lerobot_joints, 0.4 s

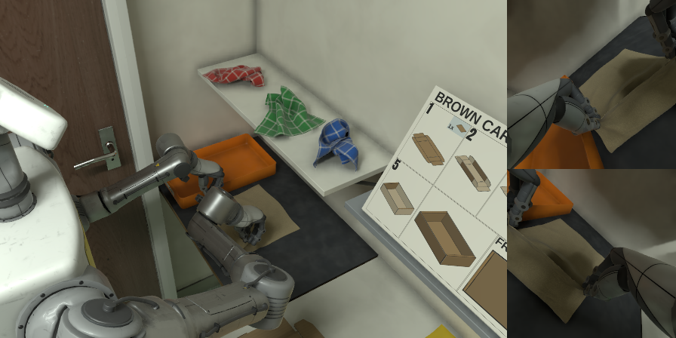R joints 60 -2 -89 74 22 -74 93, 568 222 54, -1 -1 -100, 99 17 -1, 0, tips 18 45 135, 26 54 136, 7 52 136, -11 52 132. L joints 4 28 2 105 28 -71 1, 563 435 52, -2 0 -100, -100 9 2, 0, tips 17 -41 136, 25 -52 135, 7 -53 136, -11 -51 132. Torso joints 816. Base. Camera 96 -624 1108, 39 67 -64, 86 -51 -1
{"right_j1.pos": 60.4, "right_j2.pos": -1.8, "right_j3.pos": -88.9, "right_j4.pos": 73.6, "right_j5.pos": 21.7, "right_j6.pos": -73.6, "right_j7.pos": 92.6, "right_grip.pos": 0, "right_thumb_x.pos": 17.5, "right_thumb_y.pos": 45.0, "right_thumb_z.pos": 135.2, "right_index_x.pos": 25.6, "right_index_y.pos": 54.3, "right_index_z.pos": 135.8, "right_middle_x.pos": 6.7, "right_middle_y.pos": 52.3, "right_middle_z.pos": 136.1, "right_ring_x.pos": -11.2, "right_ring_y.pos": 51.6, "right_ring_z.pos": 131.5, "left_j1.pos": 3.6, "left_j2.pos": 27.7, "left_j3.pos": 1.7, "left_j4.pos": 104.8, "left_j5.pos": 28.2, "left_j6.pos": -71.1, "left_j7.pos": 1.2, "left_grip.pos": 0, "left_thumb_x.pos": 16.8, "left_thumb_y.pos": -40.8, "left_thumb_z.pos": 135.5, "left_index_x.pos": 24.7, "left_index_y.pos": -52.4, "left_index_z.pos": 135.1, "left_middle_x.pos": 6.6, "left_middle_y.pos": -52.9, "left_middle_z.pos": 136.1, "left_ring_x.pos": -11.1, "left_ring_y.pos": -51.2, "left_ring_z.pos": 131.6, "t1.pos": 816.0, "forward.pos": 0.0, "left.pos": 0.0, "turn_left.pos": 0.0}

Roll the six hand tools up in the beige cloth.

{"right_j1.pos": 63.4, "right_j2.pos": -2.8, "right_j3.pos": -91.8, "right_j4.pos": 68.0, "right_j5.pos": 28.9, "right_j6.pos": -67.8, "right_j7.pos": 92.2, "right_grip.pos": 0, "right_thumb_x.pos": 19.5, "right_thumb_y.pos": 62.7, "right_thumb_z.pos": 129.2, "right_index_x.pos": 22.8, "right_index_y.pos": 44.5, "right_index_z.pos": 132.0, "right_middle_x.pos": 6.1, "right_middle_y.pos": 46.4, "right_middle_z.pos": 133.0, "right_ring_x.pos": -11.2, "right_ring_y.pos": 51.8, "right_ring_z.pos": 131.5, "left_j1.pos": 6.7, "left_j2.pos": 27.8, "left_j3.pos": 0.0, "left_j4.pos": 99.5, "left_j5.pos": 27.9, "left_j6.pos": -72.0, "left_j7.pos": 1.1, "left_grip.pos": 0, "left_thumb_x.pos": 17.8, "left_thumb_y.pos": -52.9, "left_thumb_z.pos": 131.5, "left_index_x.pos": 23.7, "left_index_y.pos": -48.4, "left_index_z.pos": 133.1, "left_middle_x.pos": 6.6, "left_middle_y.pos": -48.4, "left_middle_z.pos": 133.6, "left_ring_x.pos": -11.1, "left_ring_y.pos": -51.2, "left_ring_z.pos": 131.6, "t1.pos": 816.3, "forward.pos": 0.0, "left.pos": -0.2, "turn_left.pos": 0.0}
